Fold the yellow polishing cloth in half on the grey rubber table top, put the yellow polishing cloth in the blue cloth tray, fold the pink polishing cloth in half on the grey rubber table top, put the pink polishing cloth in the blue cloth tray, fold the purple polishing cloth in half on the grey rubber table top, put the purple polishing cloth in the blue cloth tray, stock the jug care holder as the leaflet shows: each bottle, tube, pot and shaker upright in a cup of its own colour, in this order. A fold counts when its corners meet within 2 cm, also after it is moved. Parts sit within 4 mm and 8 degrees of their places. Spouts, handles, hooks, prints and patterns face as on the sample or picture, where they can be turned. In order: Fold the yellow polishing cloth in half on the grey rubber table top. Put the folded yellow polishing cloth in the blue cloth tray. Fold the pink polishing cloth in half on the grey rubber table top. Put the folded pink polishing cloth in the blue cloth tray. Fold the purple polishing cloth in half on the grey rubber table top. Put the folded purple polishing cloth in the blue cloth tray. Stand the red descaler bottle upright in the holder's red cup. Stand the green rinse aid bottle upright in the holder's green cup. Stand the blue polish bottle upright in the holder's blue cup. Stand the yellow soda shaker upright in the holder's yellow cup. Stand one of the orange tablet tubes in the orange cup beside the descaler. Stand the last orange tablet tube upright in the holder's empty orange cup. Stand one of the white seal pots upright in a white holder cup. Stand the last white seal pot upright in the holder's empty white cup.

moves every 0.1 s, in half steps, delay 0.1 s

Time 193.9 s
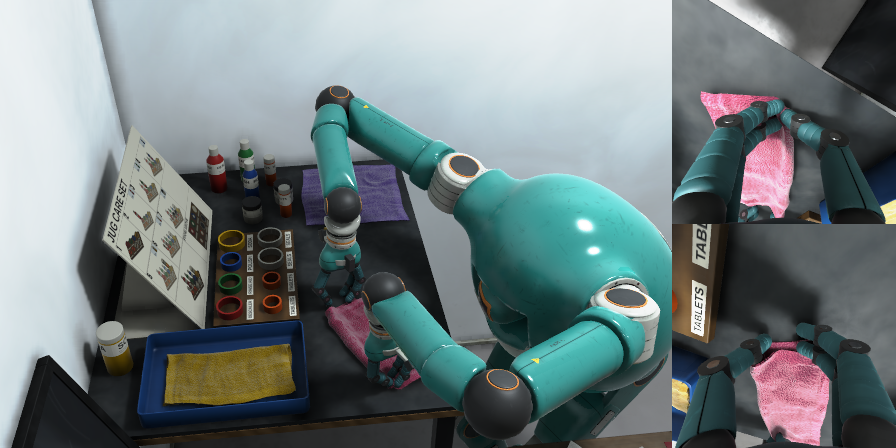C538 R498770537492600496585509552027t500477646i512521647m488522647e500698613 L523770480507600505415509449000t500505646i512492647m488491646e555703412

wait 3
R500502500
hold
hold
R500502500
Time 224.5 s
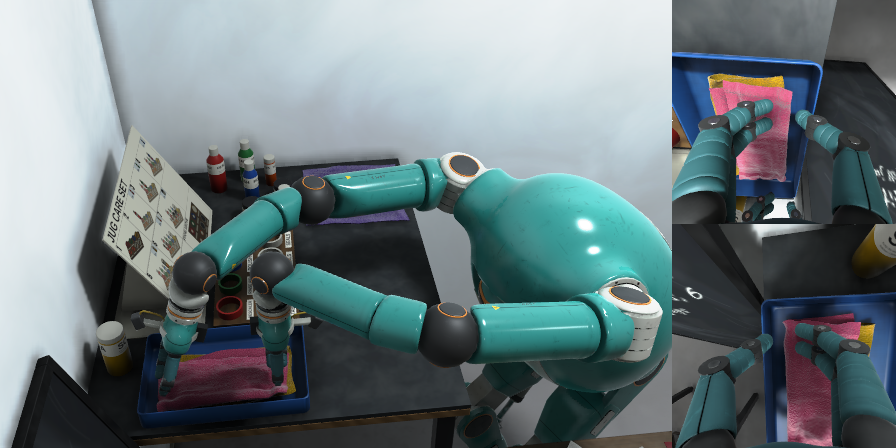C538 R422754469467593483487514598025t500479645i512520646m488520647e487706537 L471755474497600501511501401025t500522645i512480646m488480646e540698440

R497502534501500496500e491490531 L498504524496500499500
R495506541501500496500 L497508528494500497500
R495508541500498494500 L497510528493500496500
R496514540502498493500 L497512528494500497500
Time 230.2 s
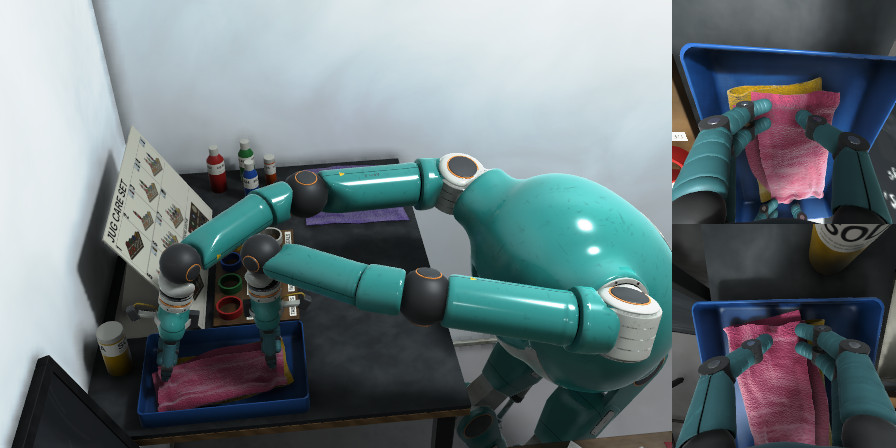C538 R418763485476596485486512598025t500479645i512520646m488520646e484710547 L467765492501600490511490401026t500522645i512478647m488478647e536708471

R506476486500502503500 L503476483507500502500m500502499
R507478479500502506500 L506478477510500502500i500501499
R509480475500502506500 L508482473510500502500
R507484476 L507486476508500500500
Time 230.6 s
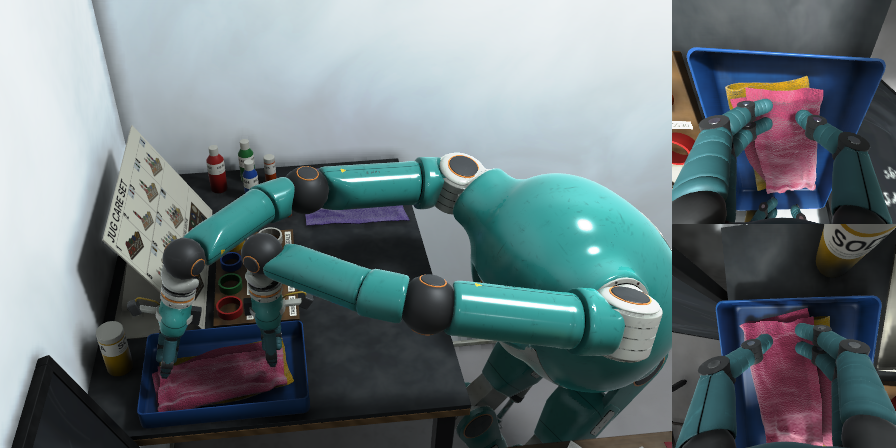C538 R419757482473595485487512598025t500479645i512520646m488520646e484707547 L468760488500600496511496401025t500522645i512480647m488480646e536704462

R505490482500502503500 L507492482
R502494490 L503496489503500500500
hold
hold
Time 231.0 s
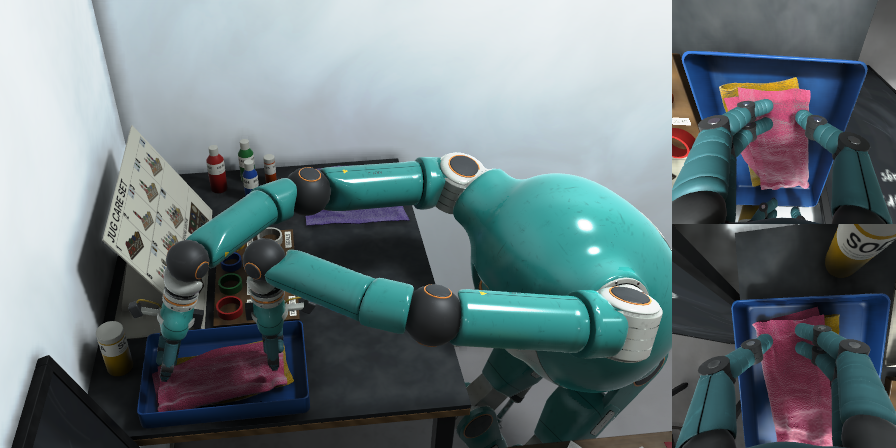C538 R420755478471595485487512599025t500479645i512520646m488520646e485706544 L469758485500600500511500401025t500522645i512480646m488480646e537702454

hold
hold
L504502504500500497500t500509500i500491500m500491500
L507504510501498496500i500490500m500490500
L511508514503498494500t500508500
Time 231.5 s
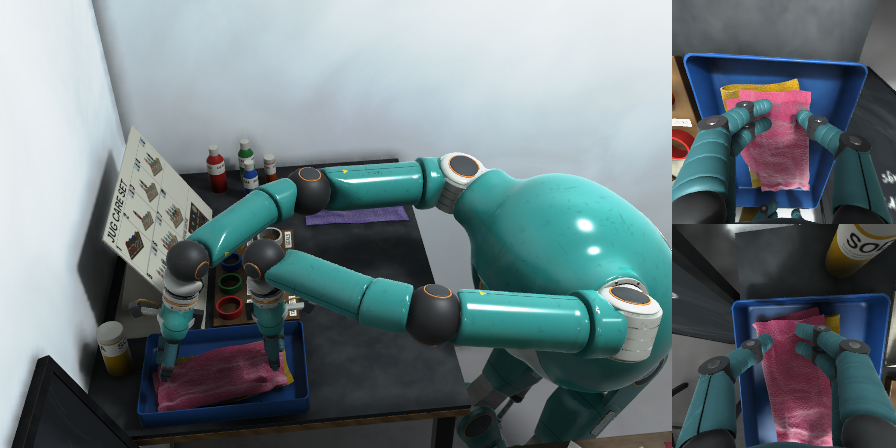C538 R420755478471595485487512599025t500479645i512520646m488520646e485706544 L470758486501600500511500401036t500527646i512475646m488474646e537702454

L512510516503498492500
L512512516504498490500
L511516514504498490500
L508518511503498492500
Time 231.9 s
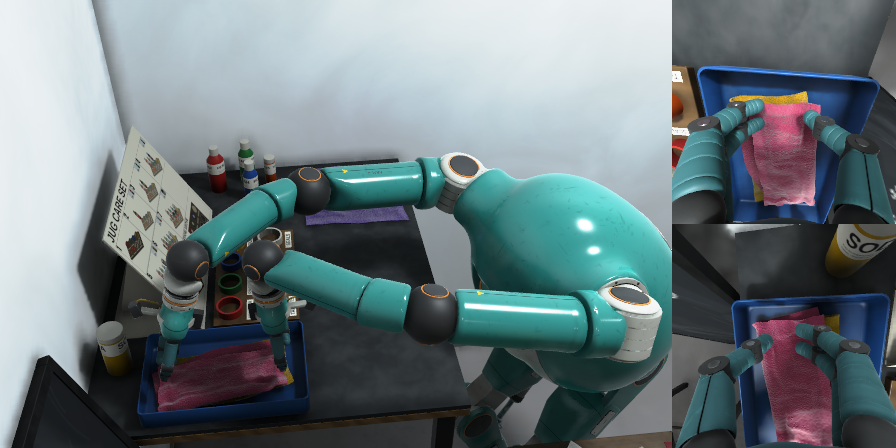C538 R420755479471595485488512599025t500479645i512520646m488520646e485706544 L472761489507600503512502401043t500531646i512470646m488470646e536704456

L507518510503498492500
L506522509
L506524506
L503522503
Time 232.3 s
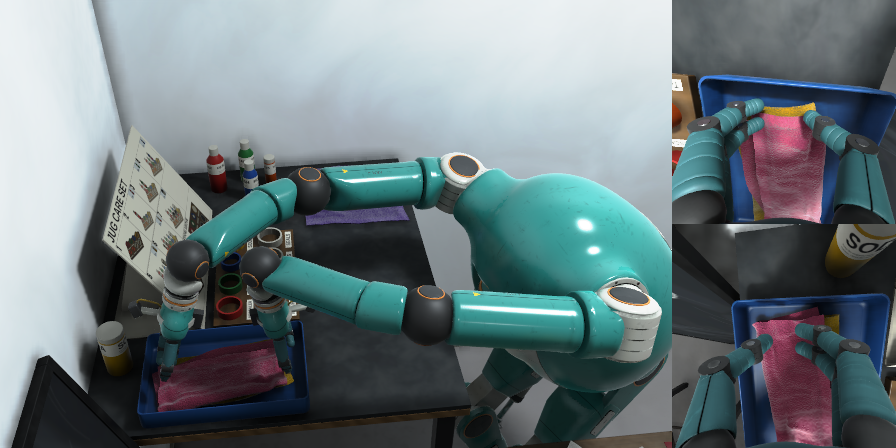C538 R420755479471595485488512599025t500479645i512520646m488520646e485706544 L474766492512599505514503401044t500531646i512470646m488470646e536708458

L501516501
L500510500
hold
L500500500
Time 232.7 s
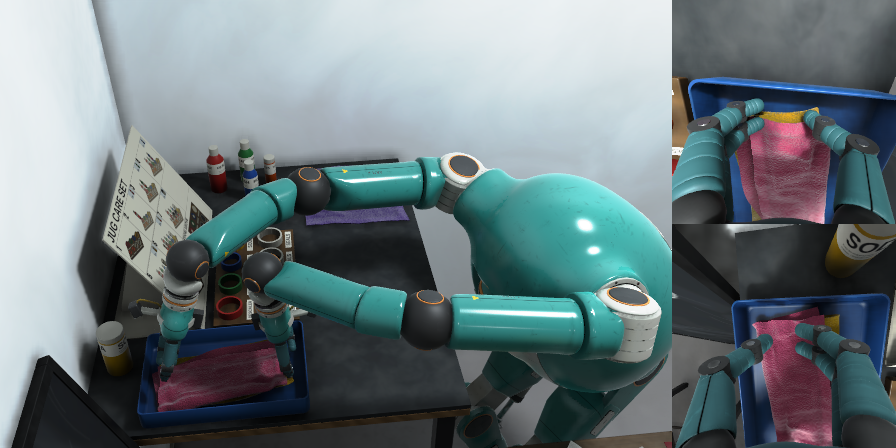C538 R420755479471595485488512599025t500479645i512520646m488520646e485706544 L474768492512599505514503401044t500531646i512470646m488470646e535709458

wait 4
L500504500
L500506500
L500508500
L500508500
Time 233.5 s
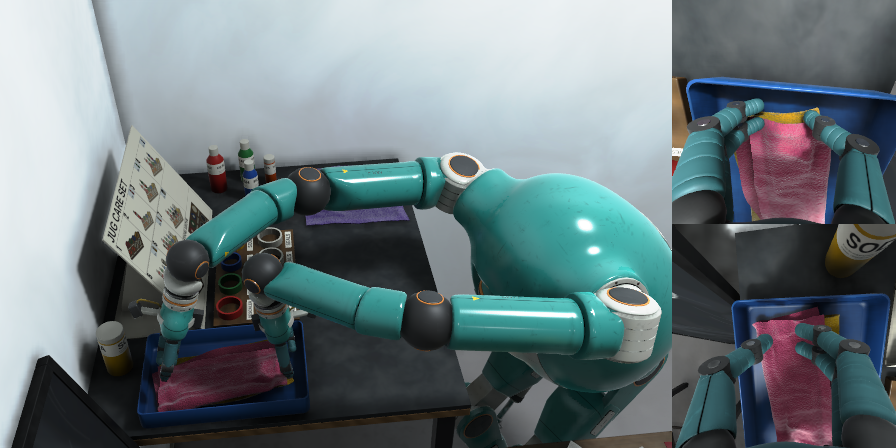C538 R420755478471595485488512599025t500479645i512520646m488520646e485706544 L474769492512599505514503401044t500531646i512470646m488470646e535709458

hold
L501504499m500500501
hold
hold
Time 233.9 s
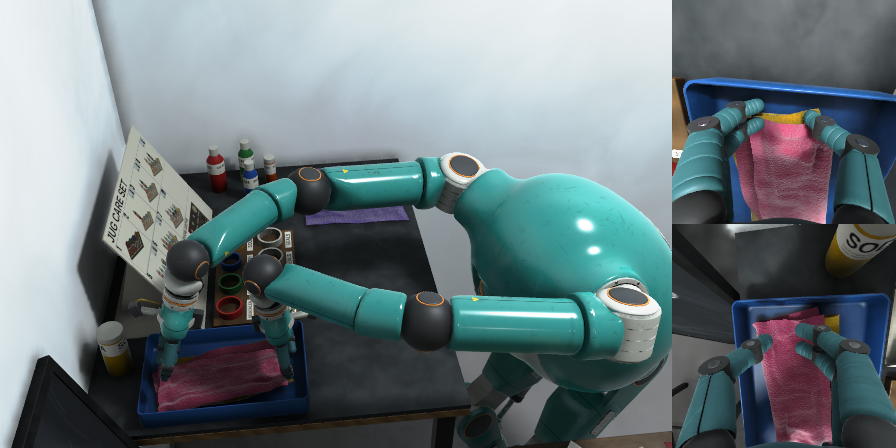C538 R420755479471595485488512599025t500479645i512520646m488520646e485706544 L474769492511599505514503401044t500531646i512470646m488470646e535709458

L500502500
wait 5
L500504500501500499500
L500504500504500499500
L501502499506498500500
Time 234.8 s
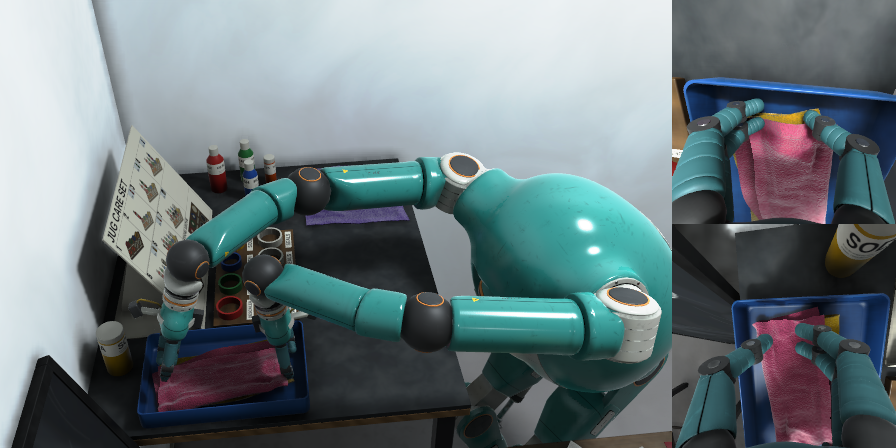C538 R420755479471595485487512599025t500479645i512520646m488520646e485706544 L474769492512599506514504401043t500531646i512470646m488470647e535709457

hold
L500504500
hold
hold
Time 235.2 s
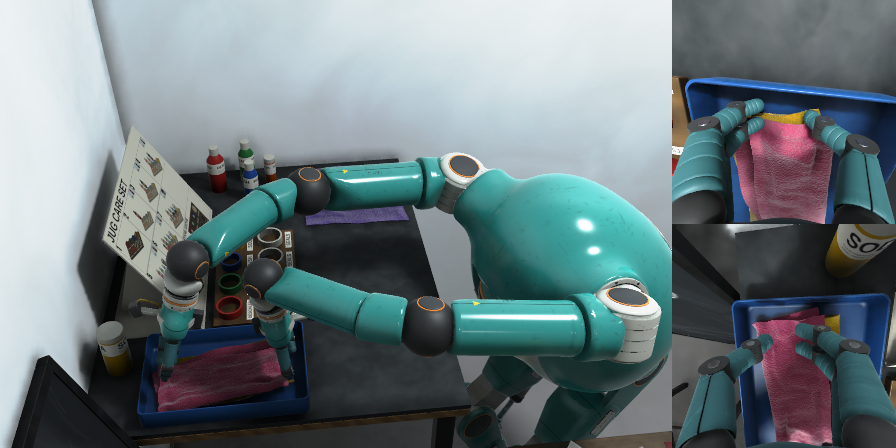C538 R420755478471595485487512599025t500479645i512520646m488520646e485706544 L474770492511599508515507401043t500531645i512470646m488470647e536710455

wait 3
L500504500503500500500
L501504499506500500500
L501504499506500500500m500499500
hold
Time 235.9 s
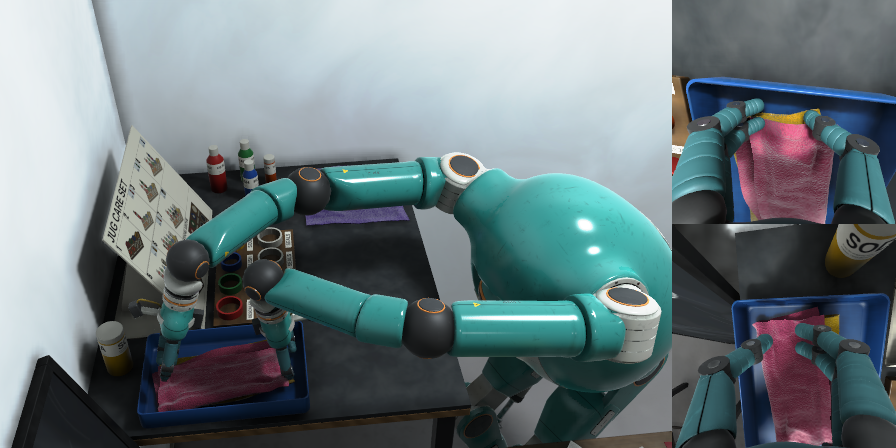C538 R420755478471595485487512599025t500479645i512520646m488520646e485706544 L474770492511599511515509402043t500531645i512470646m488470647e536710453

hold
Lt500501500
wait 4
Lt500501501
hold
L500504500499500499500
hold
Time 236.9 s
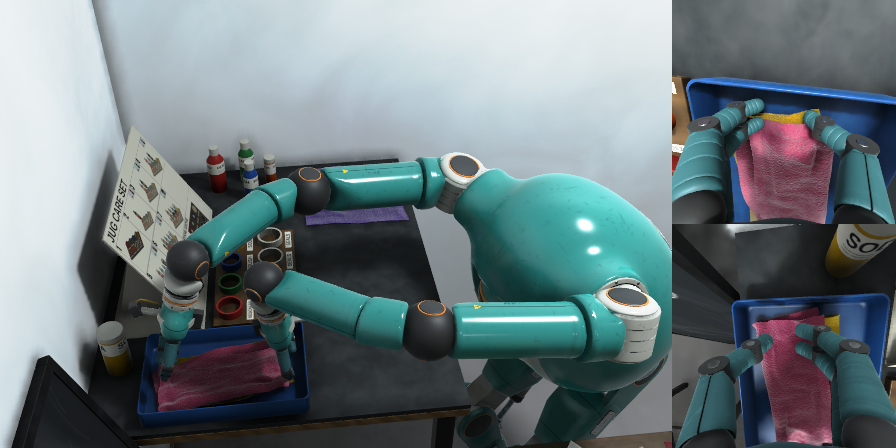C538 R420755479471595485488512599025t500479645i512520646m488520646e485706544 L474770492511599511515510402043t500531645i512470646m488470647e536710453

hold
hold
L500504503t500511500i500492500m500491500
L499504504t500516500i500489500m500486500
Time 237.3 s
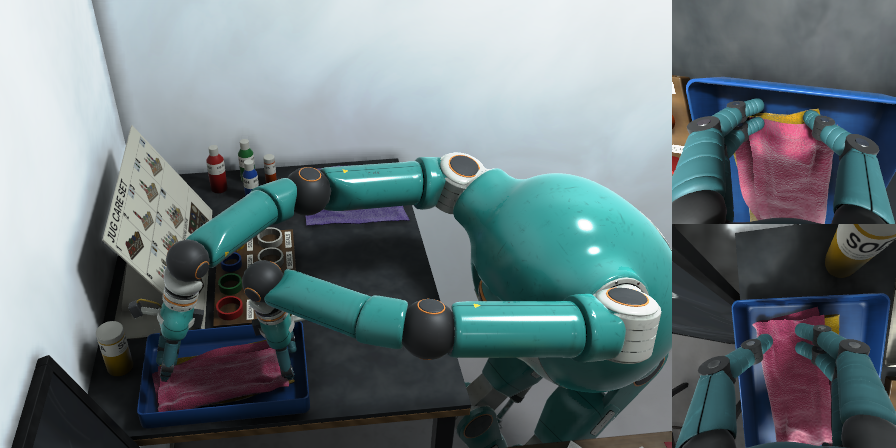C538 R420755478471595485487512599025t500479645i512520646m488520646e485706544 L474770492511599511515509401043t500530646i512470646m488470647e536710454

L500504506t500517499m500485499
L500504506497500500500t500514499m500488499
L497504506m500492499
L497502506t500506500m500500501
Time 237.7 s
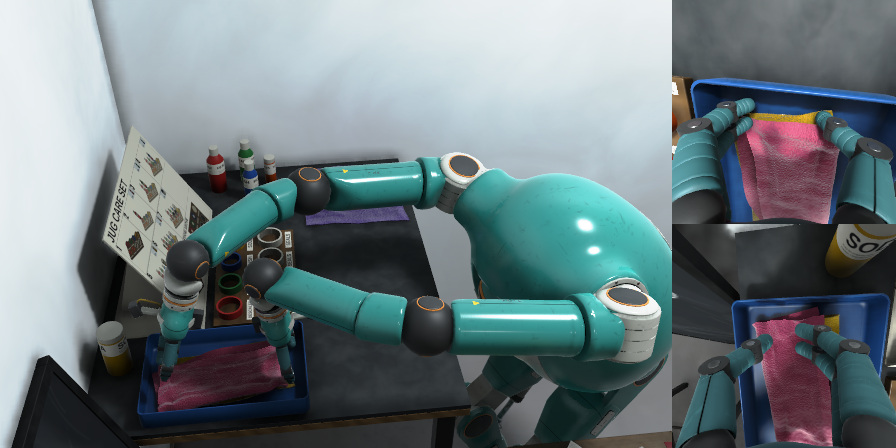C538 R420755479471595485488512599025t500479645i512520646m488520646e485706544 L474770493511599509515508401071t500545645i512460646m488455646e535710456

L499502504497502500500t500495501i500504500m500505501
L499502504t500486500i500509499m500511500
L499502504t500479499i500513499m500514499
Lt500482498i500512499m500513499
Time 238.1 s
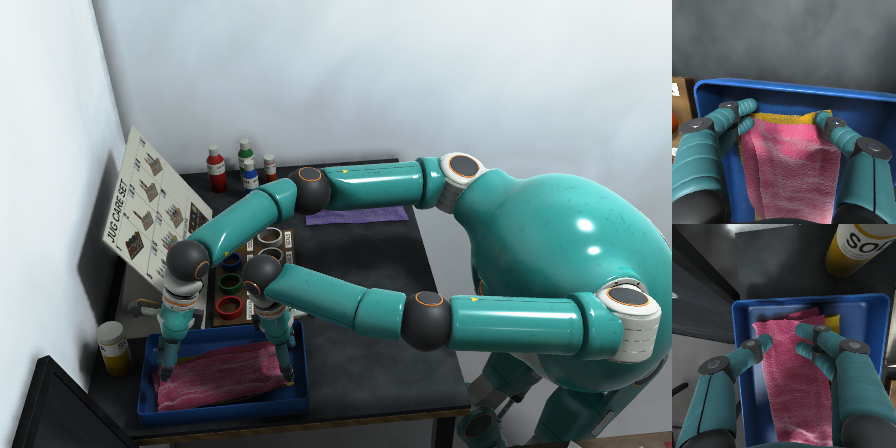C538 R420755478471595485487512599025t500479645i512520646m488520646e485706544 L474770494512599508514506401061t500540645i512465646m488460646e535710459

Li500509499m500510499
L500502500t500495500i500506500m500507500
L500502500t500502502i500501501m500502501
Lt500504502i500499501m500500501
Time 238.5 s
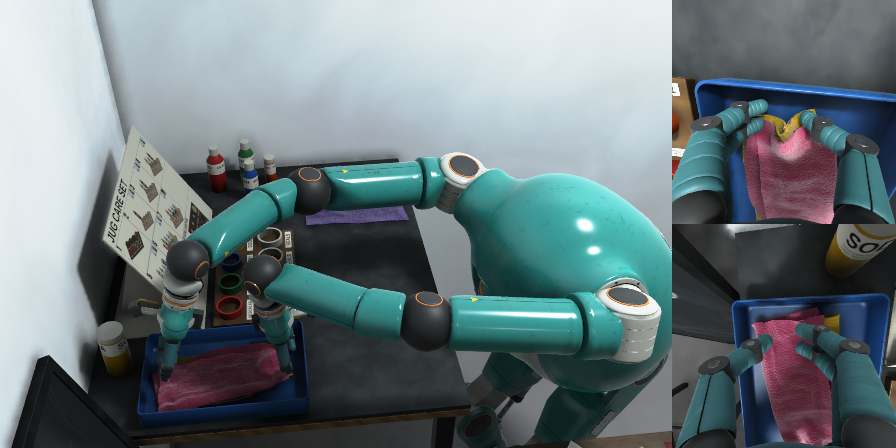C538 R420755479471595485487512599025t500479645i512520646m488520646e485706544 L474770494512599508514506401036t500526644i512475646m488471646e535710459

Lt500503501i500499501m500500501
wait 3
L500504500503498500500
L500502497506498500500
L500502494
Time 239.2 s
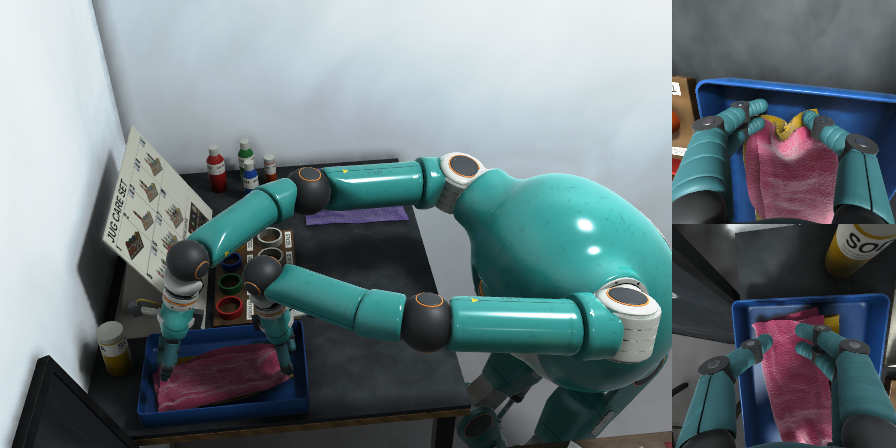C538 R420755479471595485487512599025t500479645i512520646m488520646e485706544 L474770494511599509515508401039t500529645i512474646m488471646e535710458

L502504493
L502504493
L502502490
L502504490
